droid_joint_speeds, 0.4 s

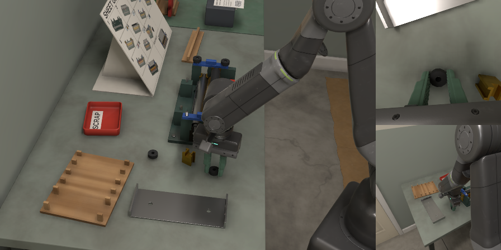R joints -24 35 104 0 41 -84, 456 106 17, -1 0 -100, 95 31 -1, 25. Torso joints 438. Base. Camera 2 912 901, 44 -64 -63, -80 -59 5

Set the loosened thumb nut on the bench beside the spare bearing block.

[0.00, 0.00, 0.00, 0.00, 0.00, 0.00, 0.67, 0.000, 0.000, 0.000, 0.000]
